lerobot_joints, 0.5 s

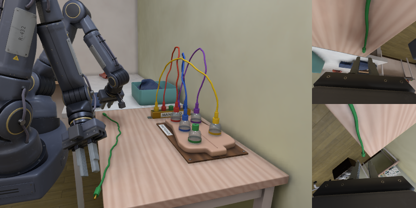R joints -55 32 -38 146 -65 51 19, 266 -292 50, 11 -72 -69, 84 -31 45, 24. L joints -26 37 -11 116 -47 76 -20, 340 254 59, -23 67 -71, -94 -34 -1, 24. Torso joints 434. Base. Camera 291 -810 363, 27 93 -27, 96 -27 1
{"right_j1.pos": -55.4, "right_j2.pos": 32.1, "right_j3.pos": -37.8, "right_j4.pos": 145.6, "right_j5.pos": -64.9, "right_j6.pos": 51.0, "right_j7.pos": 19.2, "right_grip.pos": 21, "left_j1.pos": -25.9, "left_j2.pos": 36.6, "left_j3.pos": -10.9, "left_j4.pos": 115.9, "left_j5.pos": -46.8, "left_j6.pos": 76.4, "left_j7.pos": -19.6, "left_grip.pos": 21, "t1.pos": 434.4, "forward.pos": 0.0, "left.pos": 0.0, "turn_left.pos": 0.0}

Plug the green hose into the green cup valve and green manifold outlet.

{"right_j1.pos": -49.7, "right_j2.pos": 41.5, "right_j3.pos": -39.2, "right_j4.pos": 144.5, "right_j5.pos": -73.0, "right_j6.pos": 42.9, "right_j7.pos": 27.1, "right_grip.pos": 21, "left_j1.pos": -23.3, "left_j2.pos": 40.8, "left_j3.pos": -12.3, "left_j4.pos": 117.5, "left_j5.pos": -49.7, "left_j6.pos": 70.4, "left_j7.pos": -16.9, "left_grip.pos": 21, "t1.pos": 434.5, "forward.pos": 0.1, "left.pos": 0.0, "turn_left.pos": 0.0}
